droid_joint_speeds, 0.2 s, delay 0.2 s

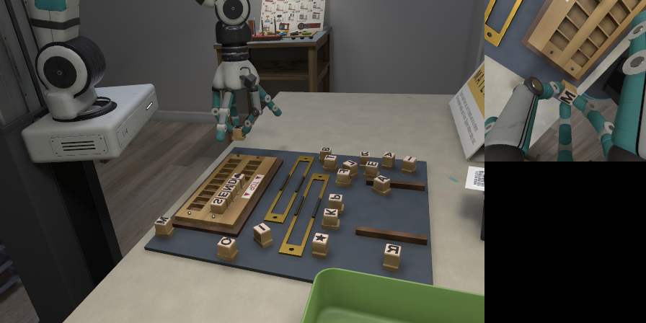R joints -3 3 133 -7 46 -140, 416 -2 84, -4 -10 -99, -85 52 -2, 20, tips 0 -19 146, 109 -35 132, 11 16 147, -10 13 146, -110 -36 132. Torso joints 534. Base. Camera 523 -822 408, -12 89 -45, 99 8 -10

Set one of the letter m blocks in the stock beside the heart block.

[0.44, 0.26, -0.27, -0.23, 0.12, -0.17, 0.88, 0.000, 0.000, 0.000, 0.009, -0.004, -0.007, 0.000, 0.000, 0.000, 0.000, 0.000, 0.000, -0.005, 0.000, -0.005, 0.000, 0.000, 0.000, 0.00]
